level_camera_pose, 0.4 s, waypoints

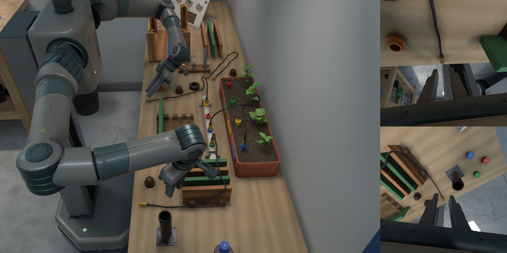R -52 834 615, -20 97 16, -64 0 -77, 28. L -206 996 1319, -63 77 -15, 23 0 -97, 28. Base. Camera 1055, 0 68 73, 100 0 0
R487708404480597516436500423028 L449749580437577485523500403028 B500500500

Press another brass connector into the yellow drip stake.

L448760580437577486521500402028
